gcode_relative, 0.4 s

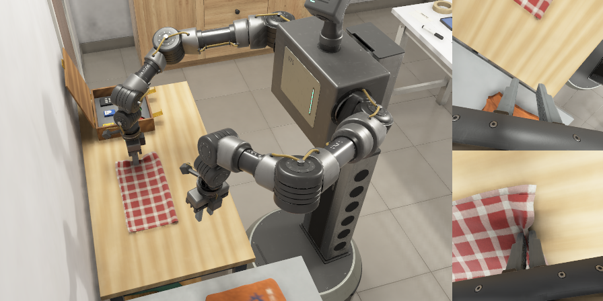R 622 -265 814, 1 6 -100, -9 -99 -6, 6. L 524 200 1004, 9 -11 -99, -96 -26 -6, 30. Base. Camera 802 1008 2111, -28 -65 -71, -92 39 1

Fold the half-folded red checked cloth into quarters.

T1 G91 G1 X0.3 Y-0.3 Z5.2
